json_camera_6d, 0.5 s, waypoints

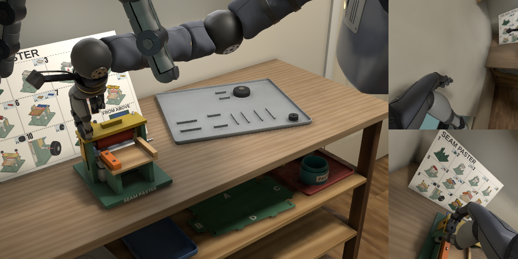R -236 1 983, 4 87 49, -43 -42 80, 21, tips 15 28 124, 24 64 126, 6 64 126, -10 43 56, -22 42 51. L -78 -44 303, 4 87 48, 99 2 -12, 96, tips 15 12 123, 21 -106 124, 4 -106 125, -13 -107 122, -28 -104 102. Base. Camera 619, -4 -87 -48
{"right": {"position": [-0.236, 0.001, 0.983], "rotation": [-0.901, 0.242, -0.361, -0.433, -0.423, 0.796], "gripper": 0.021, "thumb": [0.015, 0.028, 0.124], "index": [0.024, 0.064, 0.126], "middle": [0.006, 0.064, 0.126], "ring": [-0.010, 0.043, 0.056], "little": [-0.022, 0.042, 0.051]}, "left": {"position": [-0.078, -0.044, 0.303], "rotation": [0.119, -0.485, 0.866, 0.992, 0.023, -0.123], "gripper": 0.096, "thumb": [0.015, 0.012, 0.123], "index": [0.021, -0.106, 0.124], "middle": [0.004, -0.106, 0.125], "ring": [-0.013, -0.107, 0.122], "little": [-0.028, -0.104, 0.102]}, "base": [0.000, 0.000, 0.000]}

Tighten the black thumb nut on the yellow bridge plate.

{"right": {"position": [-0.236, 0.001, 0.982], "rotation": [-0.198, 0.480, -0.854, -0.979, -0.063, 0.192], "gripper": 0.029, "thumb": [0.014, 0.024, 0.124], "index": [0.024, 0.068, 0.126], "middle": [0.006, 0.068, 0.125], "ring": [-0.010, 0.043, 0.056], "little": [-0.021, 0.041, 0.052]}, "left": {"position": [-0.078, -0.044, 0.302], "rotation": [0.119, -0.484, 0.867, 0.992, 0.024, -0.122], "gripper": 0.096, "thumb": [0.015, 0.012, 0.123], "index": [0.021, -0.106, 0.124], "middle": [0.004, -0.106, 0.125], "ring": [-0.013, -0.107, 0.122], "little": [-0.028, -0.104, 0.102]}, "base": [0.000, 0.000, 0.000]}
